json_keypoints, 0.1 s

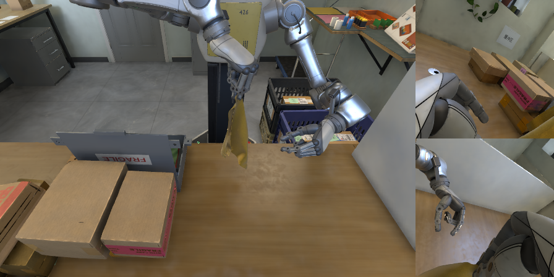R 607 -10 374, 5 -3 -100, 57 82 0, 0, tips 17 43 136, 19 55 136, 7 48 68, -11 46 60. L 619 152 207, -14 -89 -43, -99 16 1, 17, tips 15 -27 134, 16 -74 135, 7 -47 80, -11 -43 71. Base. Camera 1099 -71 682, -72 -3 -69, -3 100 -1
{"right": {"points": [601.1, -7.0, 494.3, 600.9, -18.6, 374.4, 612.3, -2.2, 374.5], "thumb": [17.1, 43.2, 136.2], "index": [19.2, 55.4, 135.7], "middle": [6.6, 48.2, 68.0], "ring": [-10.9, 46.4, 59.9]}, "left": {"points": [636.6, 259.4, 258.6, 600.7, 155.3, 207.4, 637.8, 149.5, 207.1], "thumb": [14.7, -27.0, 134.4], "index": [16.4, -74.1, 135.3], "middle": [6.9, -47.3, 80.5], "ring": [-10.7, -43.4, 71.0]}, "base": [0.0, 0.0, 0.000]}

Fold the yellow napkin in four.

{"right": {"points": [601.3, -7.9, 494.4, 602.0, -19.5, 374.6, 612.0, -2.1, 374.6], "thumb": [20.4, 69.9, 125.4], "index": [21.8, 32.7, 126.0], "middle": [6.6, 48.2, 67.9], "ring": [-10.9, 46.4, 59.8]}, "left": {"points": [636.7, 260.1, 254.2, 601.0, 155.7, 203.4, 637.8, 149.9, 203.1], "thumb": [14.4, -27.5, 134.4], "index": [16.2, -74.4, 135.3], "middle": [6.8, -47.2, 80.5], "ring": [-10.7, -42.7, 70.6]}, "base": [0.0, 0.1, 0.000]}
